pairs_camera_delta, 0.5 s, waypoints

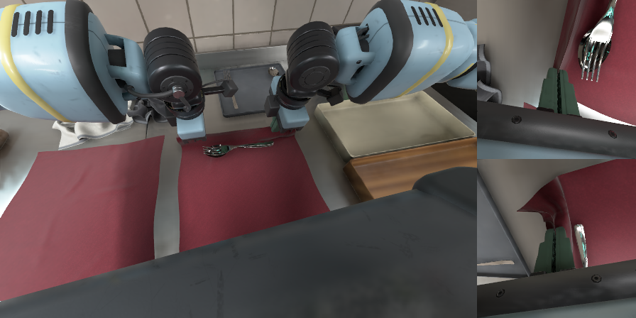R 98 -87 461, -6 31 95, 18 94 -30, 2. L -100 -63 441, -4 31 95, 17 94 -30, 2. Base. Head -14 57. Camera 389, 0 -54 -84

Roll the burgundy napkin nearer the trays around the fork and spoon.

R: position x=-42 y=-19 z=+12 rotation rx=+0.2 ry=-0.6 rz=-0.9 | L: position x=-42 y=-16 z=+10 rotation rx=+0.0 ry=-0.6 rz=-1.0 grip=-1 | base forward=-26 left=-24 turn_left=-1.1
